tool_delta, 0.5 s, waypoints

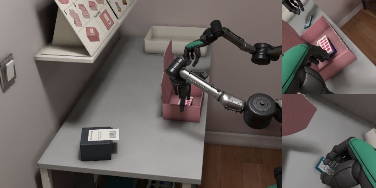R 231 785 1858, -7 100 -2, -82 -4 57, 16, tips 15 32 124, 21 62 125, 4 63 125, -13 66 122, -28 62 110. L 162 790 1463, 1 100 -1, -29 0 -96, 88, tips 15 5 124, 21 -98 125, 4 -98 125, -12 -99 122, -27 -95 107. Base. Camera 1706, -1 45 89, 100 2 0

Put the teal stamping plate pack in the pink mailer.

R500499500500500500486t500506500i500491500m500489500r500490500l500492499 L500500500500500500501i500501500m500500500r500500500l499496498 B500500500
